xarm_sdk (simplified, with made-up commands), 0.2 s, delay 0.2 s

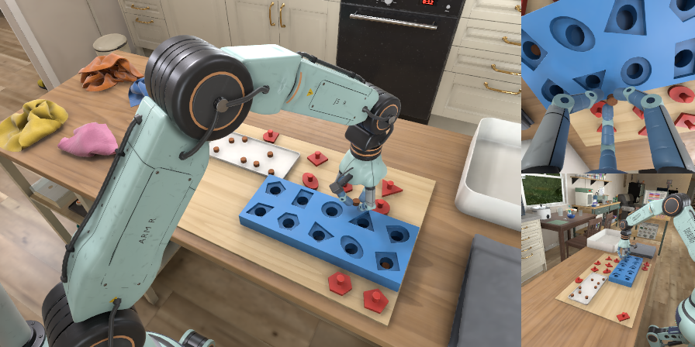R 462 -233 879, -3 -2 -100, 72 70 -3, 18, tips 0 -16 146, 16 9 146, -15 8 146. Base. Camera -78 -353 1526, 57 40 -71, 50 -86 -8
arm.set_servo_cartesian([461.8, -233.0, 878.6, -178.1, -0.2, 134.3])
arm.set_gripper_position(107)
arm.move_thumb(0.0, -15.9, 145.6)
arm.move_index(15.5, 8.7, 146.2)
arm.move_middle(-15.0, 8.0, 146.0)
base.move(0.0, 0.0, 0.0)

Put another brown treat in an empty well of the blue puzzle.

arm.set_servo_cartesian([440.8, -317.2, 869.5, -177.3, 0.3, 134.2])
arm.set_gripper_position(101)
arm.move_index(14.5, 8.4, 146.5)
arm.move_middle(-13.9, 8.2, 146.5)
base.move(-0.1, -0.2, 0.0)
